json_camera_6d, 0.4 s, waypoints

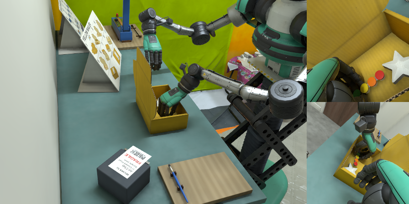R 9 -168 1231, -3 83 56, 27 55 -79, 34, tips 15 22 124, 21 71 125, 4 72 126, -12 72 122, -27 74 109. L 57 52 1121, -4 82 57, 96 -13 25, 13, tips 16 -29 124, 21 -58 126, 4 -57 125, -12 -55 122, -28 -54 109. Base. Camera 689, 4 -83 -56
{"right": {"position": [0.009, -0.168, 1.231], "rotation": [0.961, -0.128, 0.245, 0.274, 0.548, -0.790], "gripper": 0.034, "thumb": [0.015, 0.022, 0.124], "index": [0.021, 0.071, 0.125], "middle": [0.004, 0.072, 0.126], "ring": [-0.012, 0.072, 0.122], "little": [-0.027, 0.074, 0.109]}, "left": {"position": [0.057, 0.052, 1.121], "rotation": [-0.281, -0.555, 0.783, 0.959, -0.132, 0.251], "gripper": 0.013, "thumb": [0.016, -0.029, 0.124], "index": [0.021, -0.058, 0.126], "middle": [0.004, -0.057, 0.125], "ring": [-0.012, -0.055, 0.122], "little": [-0.028, -0.054, 0.109]}, "base": [0.000, 0.000, 0.000]}

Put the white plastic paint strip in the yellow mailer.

{"right": {"position": [0.009, -0.168, 1.231], "rotation": [0.961, -0.128, 0.245, 0.274, 0.548, -0.790], "gripper": 0.034, "thumb": [0.015, 0.022, 0.124], "index": [0.021, 0.072, 0.125], "middle": [0.004, 0.072, 0.126], "ring": [-0.012, 0.073, 0.122], "little": [-0.027, 0.074, 0.109]}, "left": {"position": [0.056, 0.053, 1.122], "rotation": [-0.281, -0.555, 0.783, 0.959, -0.131, 0.251], "gripper": 0.011, "thumb": [0.016, -0.029, 0.124], "index": [0.021, -0.059, 0.126], "middle": [0.004, -0.057, 0.125], "ring": [-0.012, -0.055, 0.122], "little": [-0.028, -0.054, 0.109]}, "base": [0.000, 0.000, 0.000]}
